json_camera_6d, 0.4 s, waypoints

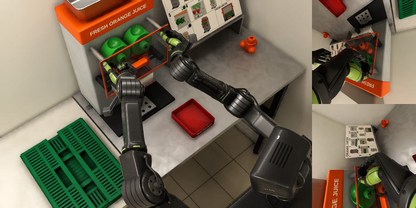R 40 -259 1316, -62 -62 48, 69 -14 71, 28, tips 15 25 125, 24 67 125, 6 68 125, -10 40 65, -21 39 59. L -160 -129 1223, -63 -61 48, -47 -19 -86, 28, tips 15 -26 124, 24 -69 125, 6 -70 125, -10 -40 66, -21 -39 59. Base. Camera 1305, -2 -60 -80
{"right": {"position": [0.040, -0.259, 1.316], "rotation": [0.370, -0.775, -0.513, 0.691, -0.140, 0.709], "gripper": 0.028, "thumb": [0.015, 0.025, 0.125], "index": [0.024, 0.067, 0.125], "middle": [0.006, 0.068, 0.125], "ring": [-0.010, 0.040, 0.065], "little": [-0.021, 0.039, 0.059]}, "left": {"position": [-0.160, -0.129, 1.223], "rotation": [-0.620, 0.766, 0.168, -0.471, -0.193, -0.861], "gripper": 0.028, "thumb": [0.015, -0.026, 0.124], "index": [0.024, -0.069, 0.125], "middle": [0.006, -0.070, 0.125], "ring": [-0.010, -0.040, 0.066], "little": [-0.021, -0.039, 0.059]}, "base": [0.000, 0.000, 0.000]}

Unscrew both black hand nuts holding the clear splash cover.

{"right": {"position": [0.041, -0.259, 1.316], "rotation": [0.187, -0.711, -0.678, 0.760, -0.333, 0.558], "gripper": 0.011, "thumb": [0.017, 0.045, 0.119], "index": [0.022, 0.058, 0.123], "middle": [0.006, 0.058, 0.122], "ring": [-0.010, 0.040, 0.061], "little": [-0.020, 0.040, 0.054]}, "left": {"position": [-0.160, -0.129, 1.224], "rotation": [-0.479, 0.787, 0.387, -0.613, 0.016, -0.790], "gripper": 0.011, "thumb": [0.016, -0.043, 0.120], "index": [0.022, -0.058, 0.123], "middle": [0.006, -0.059, 0.122], "ring": [-0.010, -0.040, 0.061], "little": [-0.020, -0.040, 0.055]}, "base": [0.001, -0.001, 0.000]}
